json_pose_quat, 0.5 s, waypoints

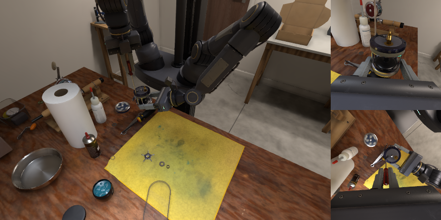R 447 71 243, -3 9 -100, -79 60 8, 11. L 412 99 73, 30 -89 -34, -95 -32 -1, 69. Base. Camera 863 514 594, -60 -41 -69, -56 83 0
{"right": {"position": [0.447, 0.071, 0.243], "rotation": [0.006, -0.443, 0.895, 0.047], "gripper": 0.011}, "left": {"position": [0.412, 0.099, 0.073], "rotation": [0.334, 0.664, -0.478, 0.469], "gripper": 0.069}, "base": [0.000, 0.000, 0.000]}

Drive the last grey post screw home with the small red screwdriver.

{"right": {"position": [0.449, 0.069, 0.252], "rotation": [0.008, -0.506, 0.861, 0.048], "gripper": 0.000}, "left": {"position": [0.413, 0.099, 0.073], "rotation": [0.336, 0.663, -0.476, 0.471], "gripper": 0.059}}
